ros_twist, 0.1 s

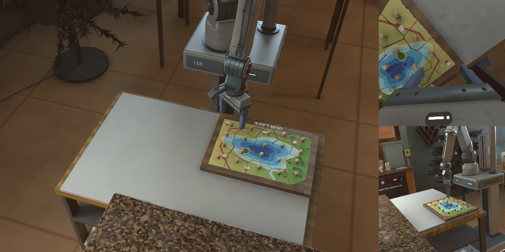R 377 122 853, 1 0 -100, -58 -81 0, 93. Base. Camera 1381 305 1864, -66 -22 -72, -32 95 0

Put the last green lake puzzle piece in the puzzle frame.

twist: {linear: {x: -0.011, y: -0.004, z: 0.172}, angular: {x: 0.00, y: 0.00, z: 0.00}}
gripper: {position: 0.109}
cmd_vel: {linear: {x: 0.000, y: 0.000}, angular: {z: 0.00}}
